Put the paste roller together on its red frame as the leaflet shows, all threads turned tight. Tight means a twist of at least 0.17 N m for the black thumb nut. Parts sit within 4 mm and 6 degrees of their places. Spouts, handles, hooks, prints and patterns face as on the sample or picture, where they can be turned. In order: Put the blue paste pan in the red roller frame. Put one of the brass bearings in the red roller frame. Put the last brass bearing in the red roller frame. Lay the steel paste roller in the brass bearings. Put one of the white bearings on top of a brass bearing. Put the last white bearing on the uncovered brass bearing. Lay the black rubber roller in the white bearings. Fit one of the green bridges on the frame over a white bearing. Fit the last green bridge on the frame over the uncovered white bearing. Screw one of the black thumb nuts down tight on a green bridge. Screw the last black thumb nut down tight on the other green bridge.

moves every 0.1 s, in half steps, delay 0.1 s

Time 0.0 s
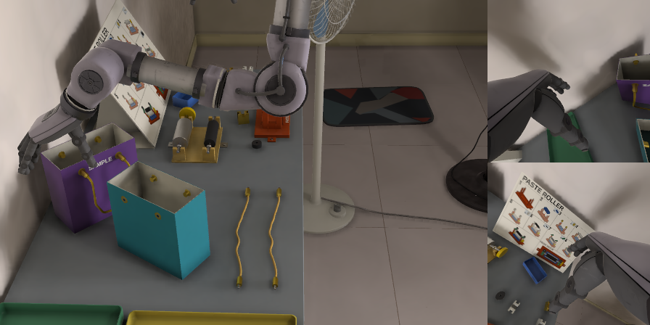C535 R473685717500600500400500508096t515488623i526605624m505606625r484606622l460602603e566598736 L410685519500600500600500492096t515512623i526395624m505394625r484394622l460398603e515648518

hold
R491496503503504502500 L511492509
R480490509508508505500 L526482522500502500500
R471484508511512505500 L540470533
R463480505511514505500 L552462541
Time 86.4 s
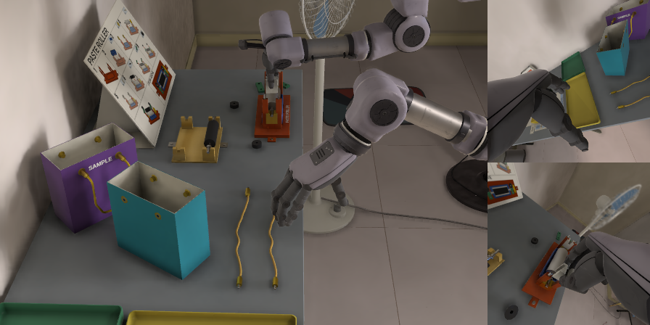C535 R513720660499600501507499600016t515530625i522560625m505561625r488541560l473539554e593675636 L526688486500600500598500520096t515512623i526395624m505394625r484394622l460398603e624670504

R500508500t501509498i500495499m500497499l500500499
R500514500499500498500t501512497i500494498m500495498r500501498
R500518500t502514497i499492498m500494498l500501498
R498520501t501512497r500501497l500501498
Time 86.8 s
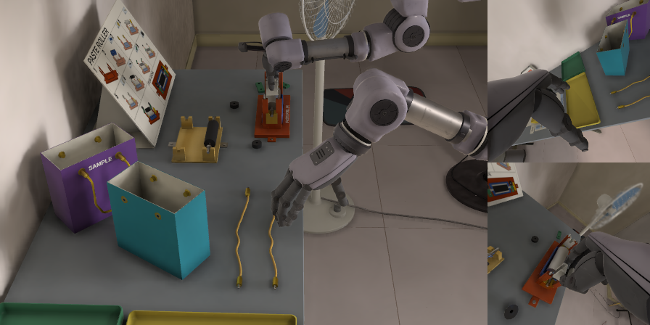C535 R513722660500600500507500600014t515531624i522560625m505560625r488542559l473539554e593675637 L526688486500600500598500520096t515512623i526395624m505394625r484394622l460398603e624670504

R500522500t501511497i499493498m500495498
R500520500t501508498i500495498m500497499r500501498l500501498
R500514500t501506498i500496498m500498499
Rt501504499i500497499m500499500r500500501l500500501
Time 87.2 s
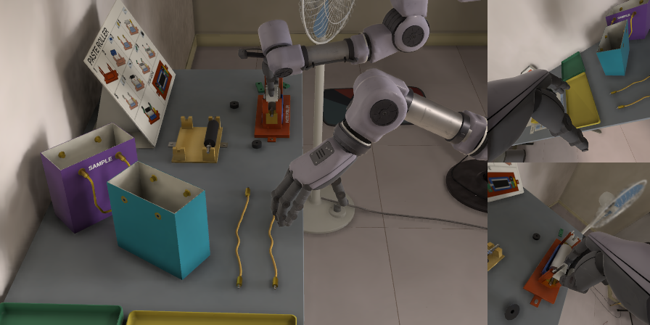C535 R513726660500600500507500600015t515531624i522560625m505560625r488543557l472540551e593675637 L526688486500600500598500520096t515512623i526395624m505394625r484394622l460398603e624670504

Rt501504499r500499502l500499502
Rt501506498i500496499m500498499r500499503l500499502
R500502500r500499501
R500514500t501506499
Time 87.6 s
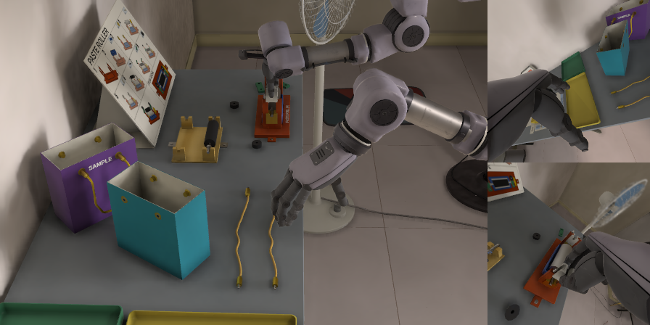C535 R513727660500600500507500600015t515530624i522560625m505561625r488542559l472539553e593675637 L526688486500600500598500520096t515512623i526395624m505394625r484394622l460398603e624670504

R500530500t501509498i500494498m500496499r500500499
R500534500t501514497i499492498m500494498r500501499l500500499
R500530500t501513497m500495498r500501498l500501498
R500522500t501511497i499493498
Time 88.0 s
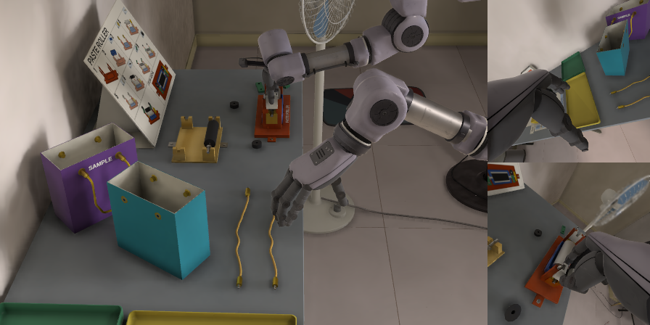C535 R513733660500600500507500600014t515531624i522560626m505560625r488542558l472539553e592675637 L526688486500600500598500520096t515512623i526395624m505394625r484394622l460398603e624670504

R500516500t501508498i500495498m500497499
R500510500t501506498i500496498m500498499
Rt501504499i500497499m500499500r500500501l500499501
Rr500499502l500499502
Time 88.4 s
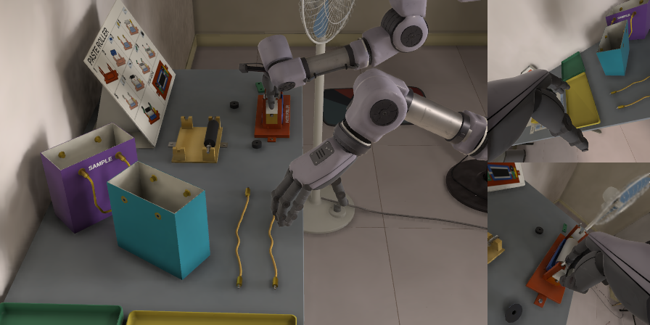C535 R513736660500600500507500600015t515530624i522560625m505560625r488543557l472540552e592675637 L526688486500600500598500520096t515512623i526395624m505394625r484394622l460398603e624670504

Rt501506499m500498499r500499503l500499502
Rt501505499m500498499r500499501
Rt500502500i500499500m500499500r500500499l500500499
Rt500499500i500501500m500501500r500501498
hold
Rt500499500i500501500m500501500
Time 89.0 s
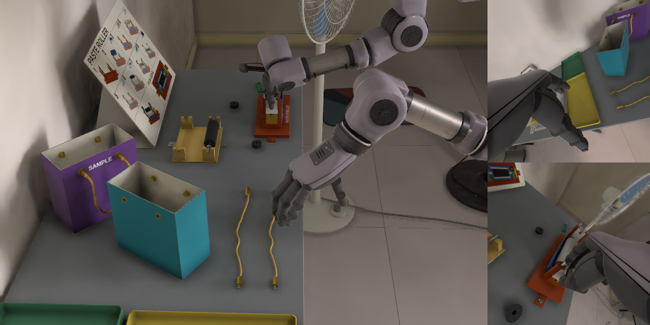C535 R513736660500600500507500600017t515529625i522561626m505561626r488542557l473539552e592675637 L526688486500600500598500520096t515512623i526395624m505394625r484394622l460398603e624670504

Rt500499500i500501500m500502500
Rt500497500i500503500m500503500
Rt500495500i501507500m500506500r500499502l500500502
Rt500497500r500499505l500499504
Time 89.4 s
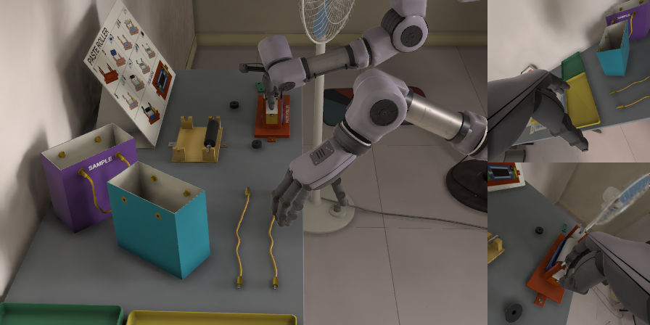C535 R513736660500600500507500600022t515527625i522563626m505564625r488542557l473539552e592675637 L526688486500600500598500520096t515512623i526395624m505394625r484394622l460398603e624670504

Rt500499500r500498506l500499505
Rt500501500i500501500r500499505l500499504
Rr500499504l500499503
hold
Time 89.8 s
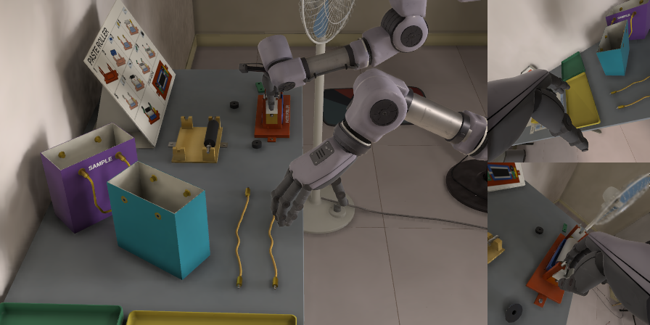C535 R513736660500600500507500600028t515525625i522568626m505568626r489540564l473538558e592675637 L526688486500600500598500520096t515512623i526395624m505394625r484394622l460398603e624670504

Rl500500501
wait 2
R500478500t500498500i500502500m500502500
R499454498t500494500i501505500m500506500
R493442498500498500500t500491500i501509500m500509500
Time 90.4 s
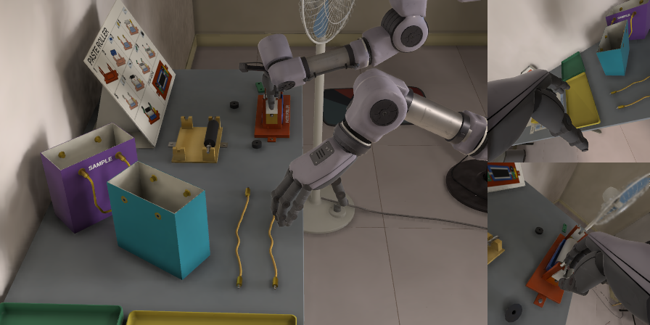C535 R513734660500600500507500600029t515525625i522569626m505569626r489540566l473538559e592675637 L526688486500600500598500520096t515512623i526395624m505394625r484394622l460398603e624670504

R488440495500494500500t500492500i501508500m500508500
R481456493500484500500
R477480491500472500500
R472496490500466500500
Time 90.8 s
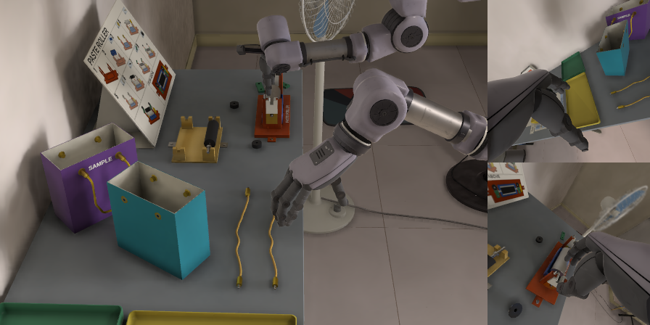C535 R510722659500600500500500600047t515516625i523578626m505578626r489540566l473538559e592675636 L526688486500600500598500520096t515512623i526395624m505394625r484394622l460398603e624670504

R470502486500464500500
R467502486500464500500
R464502486500464500500
R465504488500464500500
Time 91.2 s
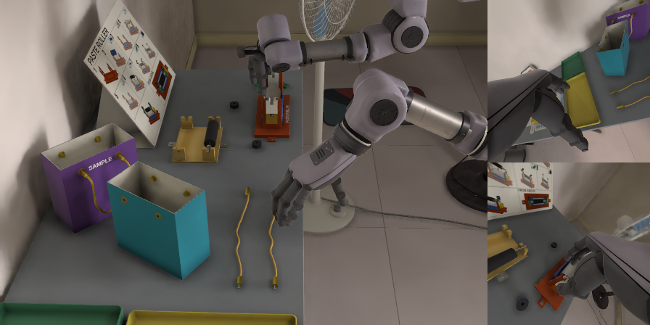C535 R503722656500600500474500597048t515515625i523578626m505578626r489540566l473538559e592675635 L526688486500600500598500520096t515512623i526395624m505394625r484394622l460398603e624670504

R467504486501464502500
R468506488501466502500
R467508486498466501500
R467508486498464501500
